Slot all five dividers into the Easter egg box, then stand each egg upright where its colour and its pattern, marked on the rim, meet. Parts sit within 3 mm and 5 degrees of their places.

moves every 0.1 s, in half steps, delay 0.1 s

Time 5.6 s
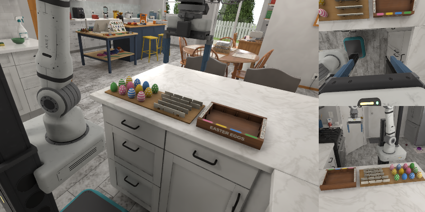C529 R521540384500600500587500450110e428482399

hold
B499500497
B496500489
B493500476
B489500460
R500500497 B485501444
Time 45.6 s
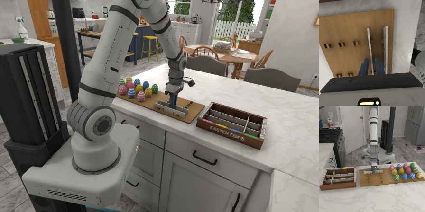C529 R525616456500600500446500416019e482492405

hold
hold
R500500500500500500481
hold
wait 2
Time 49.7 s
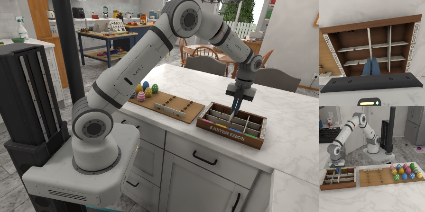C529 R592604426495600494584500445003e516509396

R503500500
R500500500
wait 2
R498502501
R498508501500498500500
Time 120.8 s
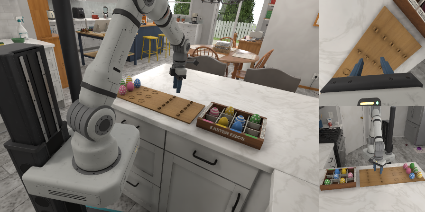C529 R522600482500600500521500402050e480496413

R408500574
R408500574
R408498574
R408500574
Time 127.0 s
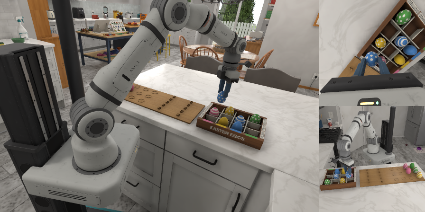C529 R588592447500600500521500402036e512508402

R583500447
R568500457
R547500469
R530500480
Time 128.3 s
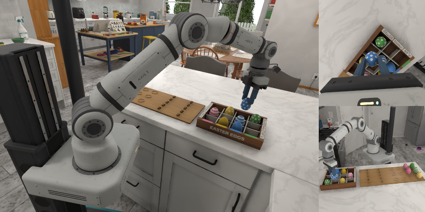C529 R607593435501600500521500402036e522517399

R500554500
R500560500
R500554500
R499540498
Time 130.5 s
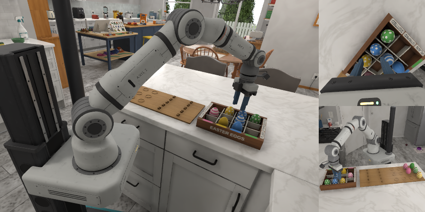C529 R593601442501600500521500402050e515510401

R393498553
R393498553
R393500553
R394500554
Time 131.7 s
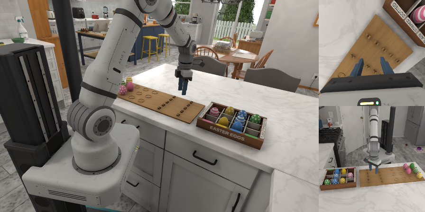C529 R528601474501600500521499402050e481494409

R394498554
R394500554
R394500554
R394500554
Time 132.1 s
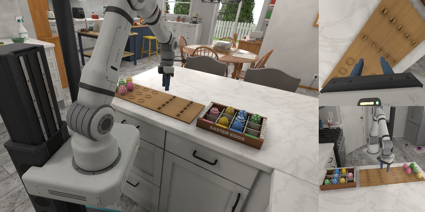C529 R509600484501600499521499402050e472493413

R394498554
R394500554
R396500553
R397500554
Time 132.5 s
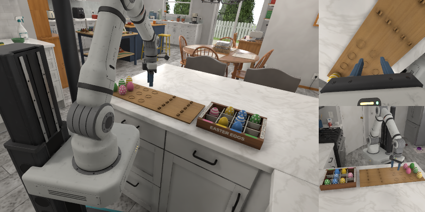C529 R487600495501600500521499402050e464495418

R399498553
R411500546
R426500536
R449500527
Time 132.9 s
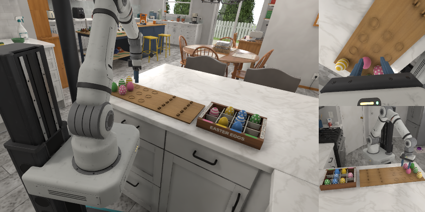C529 R467600505501600499521499402050e457498424

R467500517
R485500507
hold
hold
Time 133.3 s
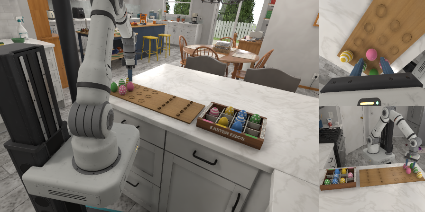C529 R461600508500600500521500402050e456498425

hold
hold
R501514502
R501528502
R501538502
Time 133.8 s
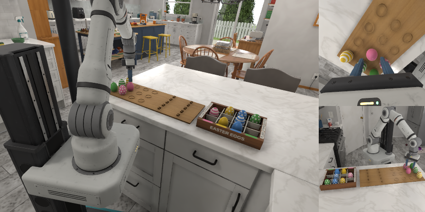C529 R461603508500600500521500402050e456499426

R500536500
R499528498
R499516498
R500508500
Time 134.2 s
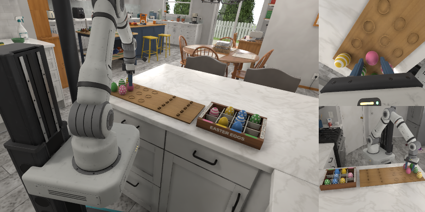C529 R461609508500600500521500402050e456501429

hold
hold
R500498500500500500484
hold
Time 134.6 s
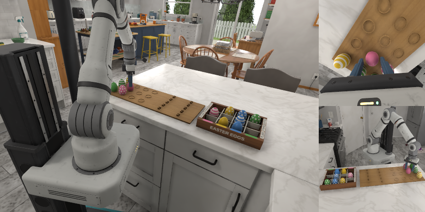C529 R461609508500600500521500402046e456501429

hold
hold
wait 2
R500484500
R503466497
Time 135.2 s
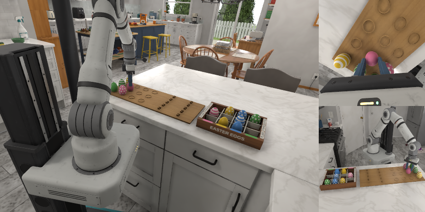C529 R461609508500600500521500402035e456501429

R520454483
R542456465
R564470449
R580484436
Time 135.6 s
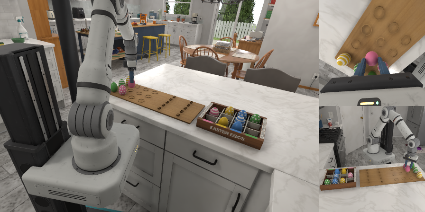C529 R467601504500600500521500402035e459496421

R587494430
R589496429
R589496429
R589496429
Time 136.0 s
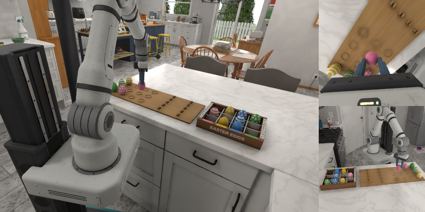C529 R485599490500600500521500402035e465491412

R589496429
R588496427
R589496429
R589496429
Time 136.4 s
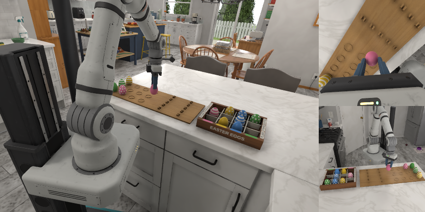C529 R505598473500600500521500402035e470489403

R587496430
R587496430
R589496431
R590496430
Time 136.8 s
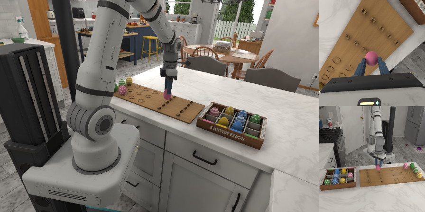C529 R521598461500600500521500402035e475488398

R589498429
R589498429
R590498430
R589498431
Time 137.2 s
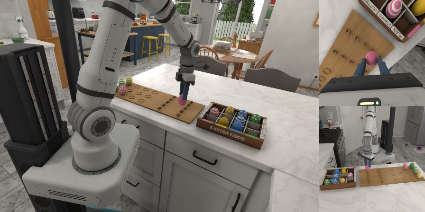C529 R542597444500600500521500402035e481489393

R587500430
R584500432500500500500
R574500441
R560500453
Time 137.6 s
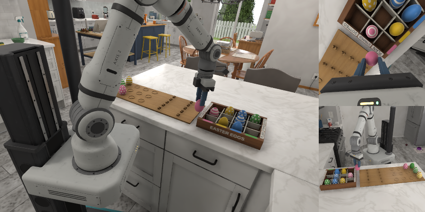C529 R557597432499600501521501402035e490491390

R541498468
R527498480
R512500490
hold
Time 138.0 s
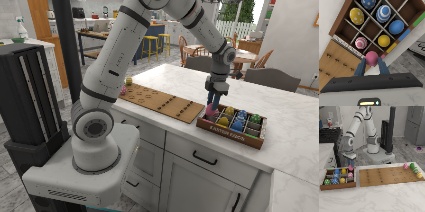C529 R565597426500600500521500402035e493492389

hold
R500498500
hold
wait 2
R500518500
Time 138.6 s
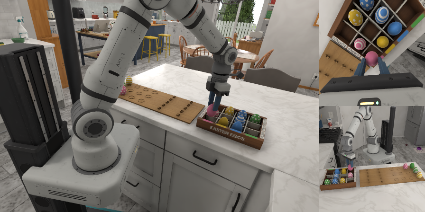C529 R565597426500600500521500402035e493492389

R500536497
R500546497
R500542497
R499532498
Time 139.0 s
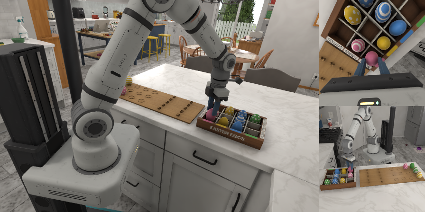C529 R566605425500600500521500402035e496494391

R500522500
R500512500
R500506500500500500515
hold
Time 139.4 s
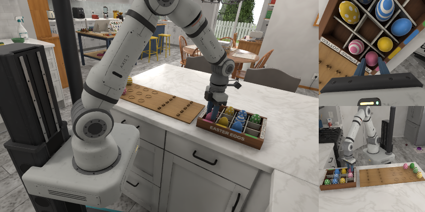C529 R566609425500600500521500402035e498495391

hold
hold
hold
hold
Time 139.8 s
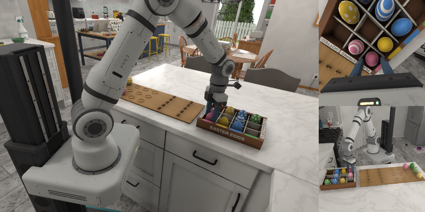C529 R566609425500600500521500402050e498495391

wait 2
R498480501
R496462501
R481456511
R460466523
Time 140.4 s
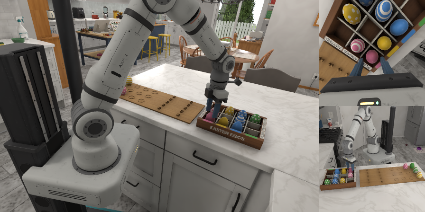C529 R564603426500600500521500402050e494493390

R435480541
R417492551
R407498557
R402500558
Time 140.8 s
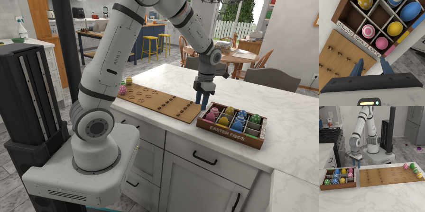C529 R549600435500600500521500402050e485489392

R401500559
R401500559
R404498559
R402500558
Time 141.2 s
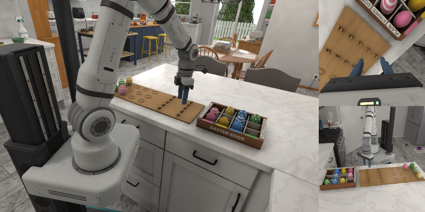C529 R528600448500600500521500402050e476487393

R402500558
R402500561
R402498561
R402500561
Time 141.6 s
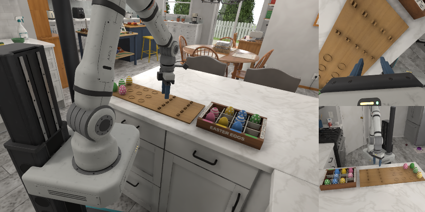C529 R508600460500600500521500402050e468486396

R404500559
R404500559
R402500561
R402500561
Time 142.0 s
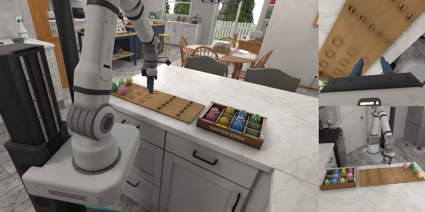C529 R488600471500600500521500402050e463487400

R402500561
R404498559500500500500
R404498559
R406500560
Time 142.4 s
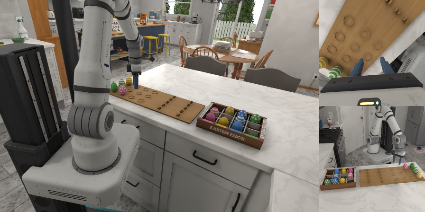C529 R468600483501600500521499402050e457489407

R419502552
R434500542
R453500528
R471498519
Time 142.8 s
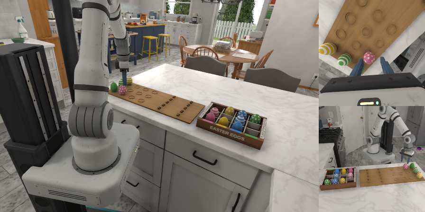C529 R454600492501600500521499402050e452491413

R486500509
hold
hold
hold
hold
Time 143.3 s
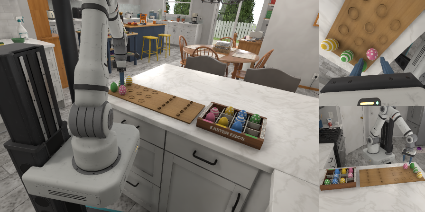C529 R452600493500600500521500402050e452492414

R502514499
R500530500
R500538500
R500536500
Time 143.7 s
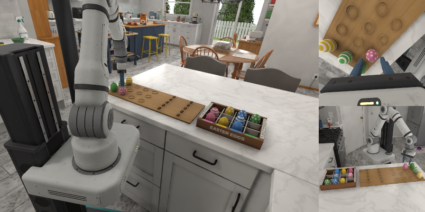C529 R452605493500600500521500402050e452493417

R500528500
R500518500
R500508500
hold
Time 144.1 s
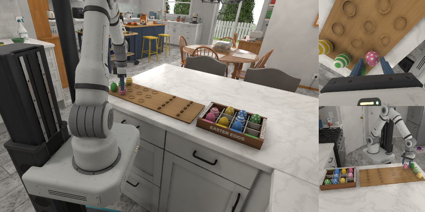C529 R452609493500600500521500402050e452494419

hold
R500500500500498500484
hold
hold
hold
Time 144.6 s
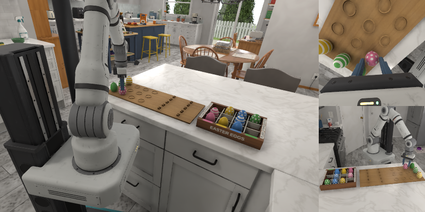C529 R452609493500600500522500402036e452494419

hold
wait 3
R500482500
R506466498
R526454491
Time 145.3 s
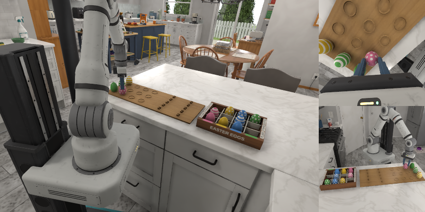C529 R452606493500600500522500402036e452493417

R553456482
R582470473
R601486465
R610496463
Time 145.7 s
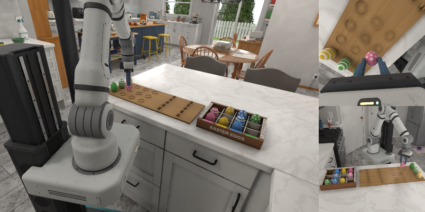C529 R467600488500600500522500402036e457490411

R610496463
R610496463
R610496463
R611496462500502500500
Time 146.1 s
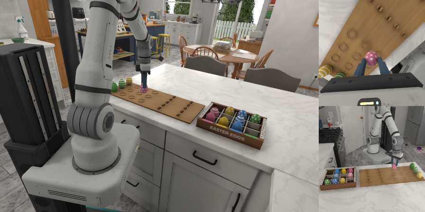C529 R490599481500600500522500402036e465489407

R611496462
R611496465
R611496465
R611496465
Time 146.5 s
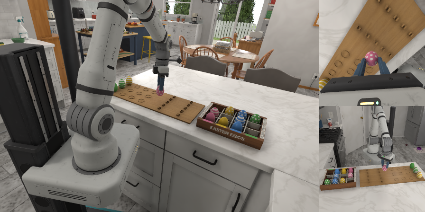C529 R513598473499600500521500402036e473490405

R611496462
R610498463
R610498463
R611496465
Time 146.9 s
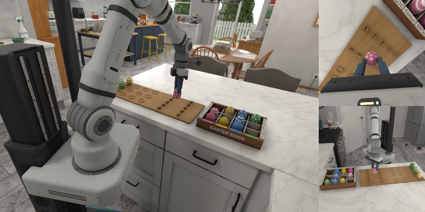C529 R538598465499600500521500402036e483493404

R611496465
R611498465
R610500463
R610500463
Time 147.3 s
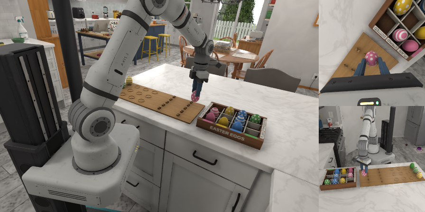C529 R558597458499600500521500402036e494498404

R607500466
R594500469
R576500476
R553498482
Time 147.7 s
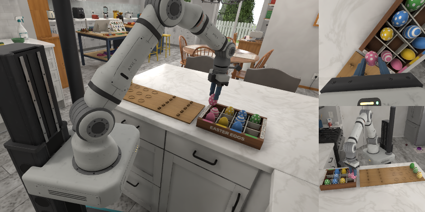C529 R578598452499600500521500402036e505504404

R532498489
R516500494
hold
hold
